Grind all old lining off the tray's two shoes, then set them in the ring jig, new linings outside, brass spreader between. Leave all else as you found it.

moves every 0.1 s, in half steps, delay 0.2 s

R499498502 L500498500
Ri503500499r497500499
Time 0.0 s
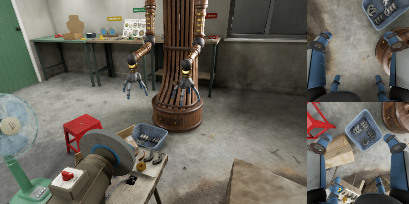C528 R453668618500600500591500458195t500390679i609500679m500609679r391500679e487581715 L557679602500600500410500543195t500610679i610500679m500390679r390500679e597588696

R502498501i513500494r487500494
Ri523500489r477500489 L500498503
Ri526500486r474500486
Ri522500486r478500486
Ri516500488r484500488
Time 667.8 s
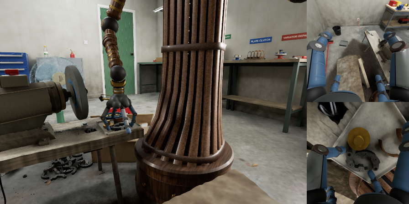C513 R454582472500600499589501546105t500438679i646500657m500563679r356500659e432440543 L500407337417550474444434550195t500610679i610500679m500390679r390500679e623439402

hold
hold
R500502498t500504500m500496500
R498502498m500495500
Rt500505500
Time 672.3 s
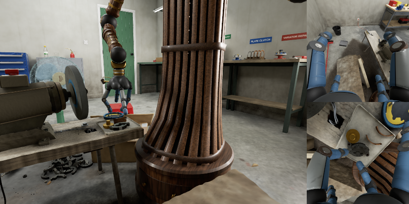C513 R455559476500600499594501534036t500450679i646500658m500506679r358500661e427432557 L500407337417550474444434550195t500610679i610500679m500390679r390500679e623439402

Rt500506500
Rt500506500
Rt500506500
Rt500506500
Rt500506500
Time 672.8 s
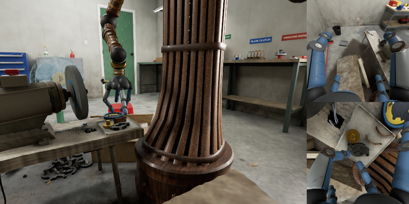C513 R455559476500600499594501534027t500459679i646500658m500506679r358500661e427432557 L500407337417550474444434550195t500610679i610500679m500390679r390500679e623439402

Rt500506500
Rt500506500
Rt500506500
Rt500506500
Rt500506500
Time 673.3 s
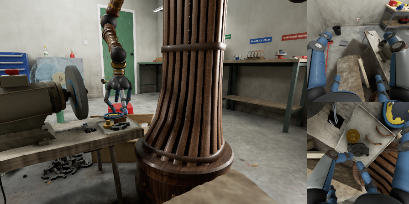C513 R455559476500600499594501534018t500468679i646500658m500506679r358500661e427432557 L500407337417550474444434550195t500610679i610500679m500390679r390500679e623439402

Rt500506500
Rt500506500
Rt500506500
Rt500506499
Rt500506499
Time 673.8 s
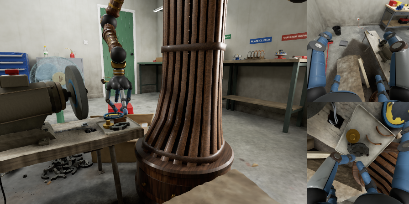C513 R455559476500600499594501534009t500477679i646500658m500506679r358500661e427432557 L500407337417550474444434550195t500610679i610500679m500390679r390500679e623439402

Rt500506500
hold
Rt500505500
Rt500505500
Rt500505500
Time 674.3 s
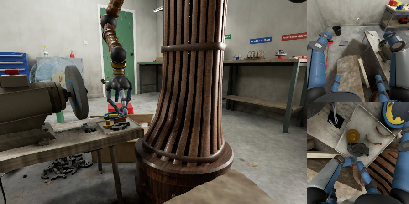C513 R455559476500600499594501534001t500486679i646500658m500506679r358500661e427432557 L500407337417550474444434550195t500610679i610500679m500390679r390500679e623439402

Rt500505500
Rt500505497i499500500m500493496
Ri493500506m500494497r502500502
Ri492500506r503500503
Rt500504498i493500506
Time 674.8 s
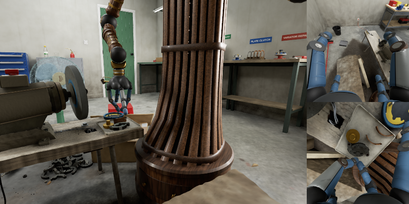C513 R455559476500600499594501534000t500491679i645500658m500507679r358500661e427432557 L500407337417550474444434550195t500610679i610500679m500390679r390500679e623439402

Ri492500506r502500502
hold
Rt500503498i495500504
Ri497500502m500496497
hold
